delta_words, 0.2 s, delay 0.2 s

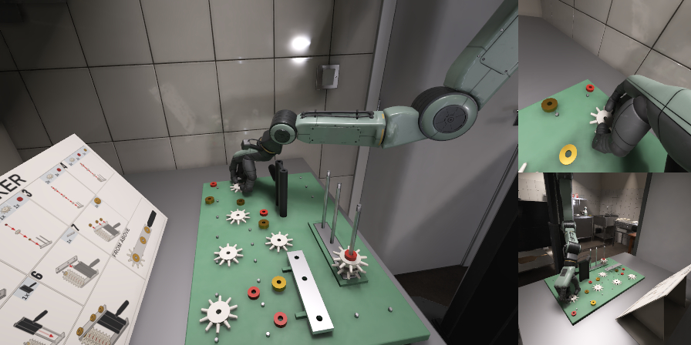R -79 400 672, -25 96 -15, -51 0 86, 16, tips 23 31 129, 23 80 130, 8 53 85, -13 48 75. Base. Camera 422, -2 46 89, 100 4 0

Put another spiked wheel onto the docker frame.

R up 8 near 1 close 15t500505498i501493498m500500494r500501496 B500500500
